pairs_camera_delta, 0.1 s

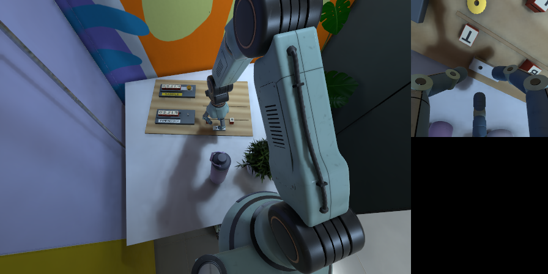R 52 -70 846, 1 46 89, 100 3 -2, 38, tips 0 -27 146, 24 13 147, -23 14 147. Base. Head -12 63. Camera 1545, 0 -45 -89

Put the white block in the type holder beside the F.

position x=+0 y=+0 z=+0 rotation rx=+0.0 ry=-0.2 rz=+0.0 grip=-1 thumb thumb_x=+0 thumb_y=+1 thumb_z=+0 index index_x=+0 index_y=+0 index_z=+0 middle middle_x=+0 middle_y=+0 middle_z=+0 | base forward=+0 left=+0 turn_left=+0.0
